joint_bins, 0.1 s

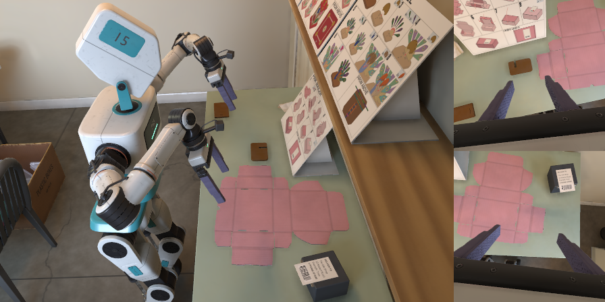R joints 130 59 -94 123 -76 95 64, 410 -236 299, 37 0 -93, 0 -100 0, 128. L joints 120 59 -83 123 -79 99 64, 412 239 300, 38 0 -93, -1 -100 0, 70. Torso joints 370. Base. Camera 542 -1166 1171, -9 78 -62, 100 7 -6

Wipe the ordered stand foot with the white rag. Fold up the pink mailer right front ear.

128 129 128 129 128 128 128 255 128 128 128 128 128 128 129 140 128 119 128 125
